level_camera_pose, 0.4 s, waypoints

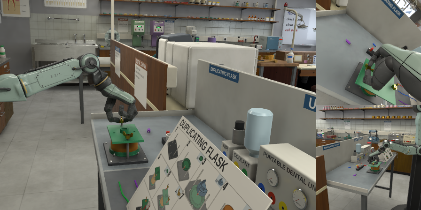R -124 369 1120, 0 100 0, 97 -1 25, 4, tips 22 39 128, 24 71 131, 8 54 75, -14 51 67. Base. Camera 465, 1 25 97, 100 -3 0
R469592530500600500597499525004t500500500i500500500m500500500r500500500 B500500500

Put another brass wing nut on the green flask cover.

R469595530501600500597499526000t500502500i500498499r500499500
